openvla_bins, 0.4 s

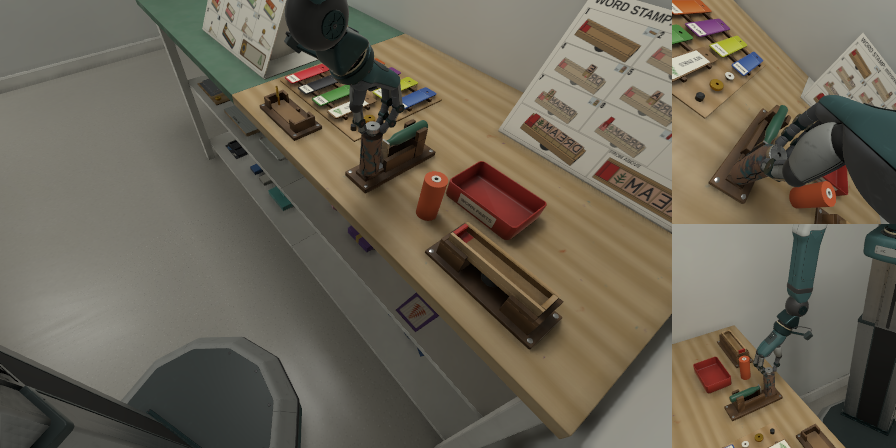R 65 -179 621, 1 63 78, 83 -44 34, 19, tips 21 30 124, 18 67 125, 0 61 125. Base. Camera 502, -1 -63 -78

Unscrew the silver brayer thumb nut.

128 128 128 128 128 128 13 124 128 127 130 126 128 131 130 128 128 128 128
